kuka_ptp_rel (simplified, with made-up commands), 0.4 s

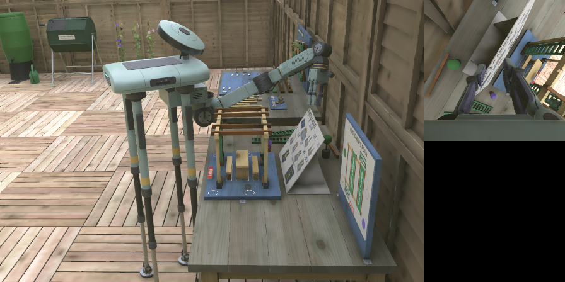R joints 6 111 65 50 64 114 6, 658 -386 324, -28 -27 -92, -93 -14 33, 36. Torso joints 615. Base. Camera -463 -2012 962, 32 86 -39, 93 -36 -4

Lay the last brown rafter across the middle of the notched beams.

PTP_REL {A1 -1.59, A2 -3.70, A3 2.84, A4 -5.53, A5 6.91, A6 -2.95, A7 22.86}
